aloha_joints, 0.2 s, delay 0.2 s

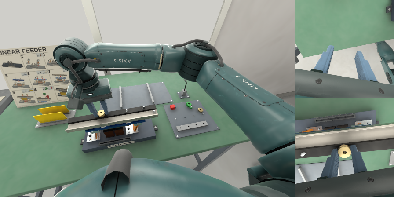R joints 92 -3 -84 85 -89 96 -99, 390 101 165, -1 0 -100, -12 99 0, 26. L joints 122 89 -101 118 100 -108 5, 329 413 233, 1 0 -100, -43 -90 -1, 45. Torso joints 376. Base. Head -11 45. Camera 109 -16 487, 69 -14 -71, -19 -98 0
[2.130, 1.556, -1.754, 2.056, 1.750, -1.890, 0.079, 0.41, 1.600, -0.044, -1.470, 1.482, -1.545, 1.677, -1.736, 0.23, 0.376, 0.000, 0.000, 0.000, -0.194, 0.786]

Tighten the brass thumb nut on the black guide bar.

[2.129, 1.557, -1.755, 2.055, 1.749, -1.888, 0.078, 0.41, 1.608, -0.046, -1.480, 1.477, -1.536, 1.669, -0.848, 0.12, 0.377, 0.000, 0.000, 0.000, -0.194, 0.786]
